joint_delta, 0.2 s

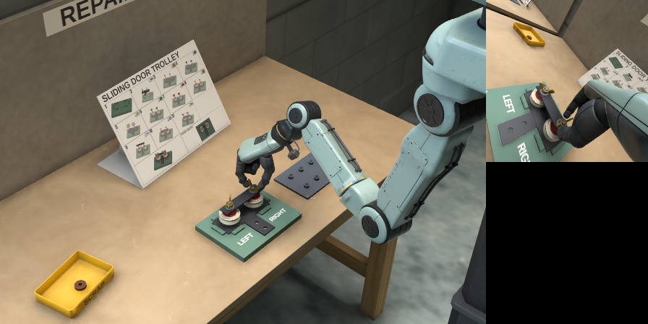R joints 14 10 105 25 -88 -40, 596 -28 103, 0 0 -100, 86 51 0, 10, tips 20 36 148, 21 77 150, 8 52 89, -14 48 79. Torso joints 778. Base. Camera -394 1164 1390, 51 -60 -62, -75 -66 1

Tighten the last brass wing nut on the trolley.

R500500500500500500494t500506499i501495499m500500499r500500499 B500500500
